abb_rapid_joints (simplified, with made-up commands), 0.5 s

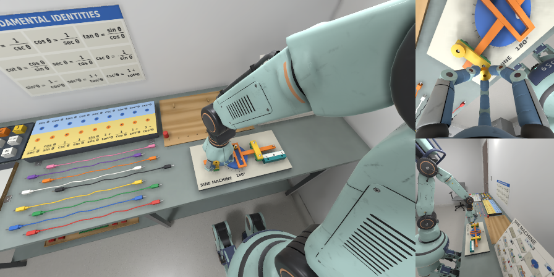R joints -19 2 134 -5 35 -167, 287 103 87, 0 0 -100, -99 -17 0, 19, tips 0 -17 146, 15 8 146, -16 9 146. Torso joints 199. Base. Camera 45 193 635, 53 -13 -84, -24 -97 0
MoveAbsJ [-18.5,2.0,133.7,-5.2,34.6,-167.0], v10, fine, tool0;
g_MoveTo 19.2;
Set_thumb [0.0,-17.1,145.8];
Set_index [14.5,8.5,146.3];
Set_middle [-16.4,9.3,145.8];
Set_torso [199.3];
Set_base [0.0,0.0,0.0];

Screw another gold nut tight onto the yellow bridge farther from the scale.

MoveAbsJ [-18.5,3.1,134.1,-6.0,32.7,-166.4], v20, fine, tool0;
g_MoveTo 4.6;
Set_thumb [0.0,-9.5,142.3];
Set_index [4.3,2.2,140.6];
Set_middle [-6.4,4.1,141.0];
Set_base [0.1,0.0,0.0];
